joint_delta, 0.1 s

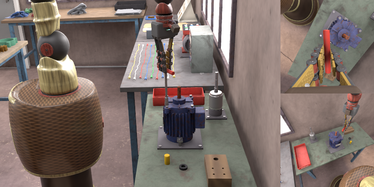R joints 23 -5 28 104 0 53 -131, 459 -181 350, 0 0 -100, 95 31 0, 13. Torso joints 258. Base. Camera 153 -1464 796, 14 91 -39, 98 -18 -5

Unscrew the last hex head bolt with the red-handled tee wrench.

R500499500500500499781487 B500500500
